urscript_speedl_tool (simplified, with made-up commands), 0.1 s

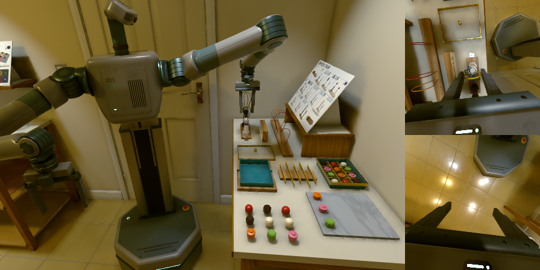R -516 557 602, 0 100 0, 98 0 18, 128. L 225 473 1217, -1 100 -8, -100 0 7, 52. Base. Camera 635, -3 45 89, 100 6 0

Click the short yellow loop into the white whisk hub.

right: speedl(in_tool([0.000, 0.000, 0.000, 0.00, 0.00, 0.00]), a=5)
right: rq_move(0)
left: speedl(in_tool([-0.007, 0.002, 0.060, 0.00, 0.00, 0.00]), a=5)
left: rq_move(172)
set_base([0.000, 0.000, 0.00])
